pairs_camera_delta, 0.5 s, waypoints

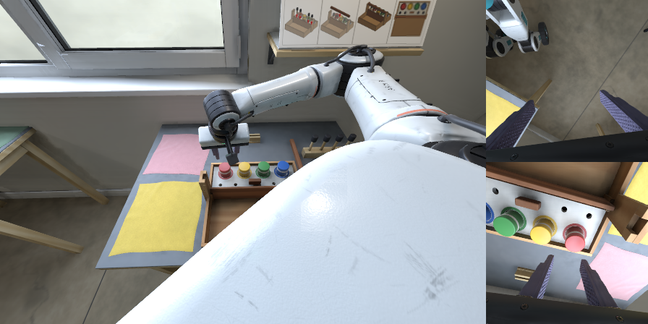R -58 -27 572, -6 30 95, -99 10 -9, 52. L -457 281 142, 0 64 77, -74 51 -43, 128. Base. Head -42 50. Camera 551, 0 -64 -77

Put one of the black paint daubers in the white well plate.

R: position x=+53 y=-13 z=+5 rotation rx=-1.1 ry=+6.4 rz=+7.6 grip=-6 | L: position x=+0 y=+0 z=+0 | base forward=+0 left=+0 turn_left=+0.0
